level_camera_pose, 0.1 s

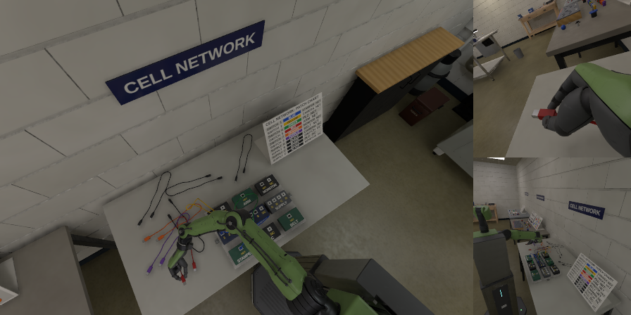R -226 1186 -66, 35 56 -75, -91 4 -40, 2, tips 16 35 124, 16 60 125, 7 45 63, -10 43 56. Base. Camera 2116, 2 91 42, 100 -2 0
R443796234535556425409504460002t500500500i500500500m500500500r500500500 B500500500

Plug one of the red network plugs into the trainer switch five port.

R439787240535551421408502460000t502518493i503482493m500499500r500499500
